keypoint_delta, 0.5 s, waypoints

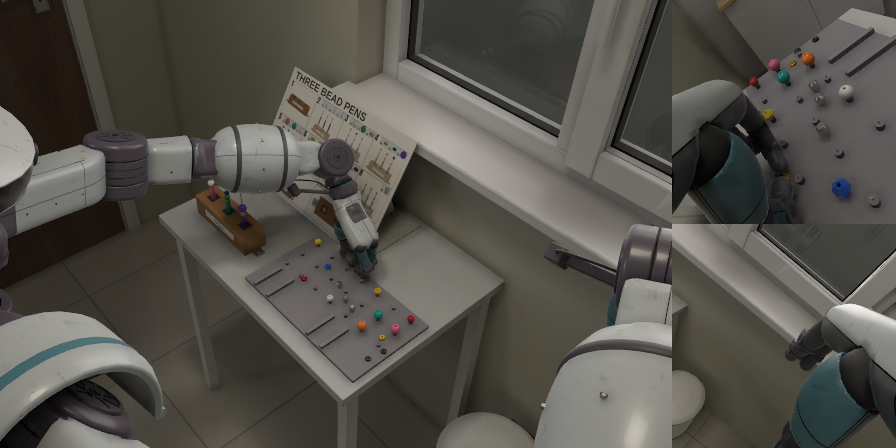R 345 648 507, -1 100 -1, 64 1 77, 119, tips 21 -14 152, 30 130 154, 6 130 155. L 47 1093 1064, 3 100 -5, -58 6 82, 0, tips 24 -43 134, 27 -69 136, 9 -54 81. Base. Camera 1823, 0 67 74, 100 0 0

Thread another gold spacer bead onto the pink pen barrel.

R500500500 L468456519499499499501499500t501496498i501505498m500500499
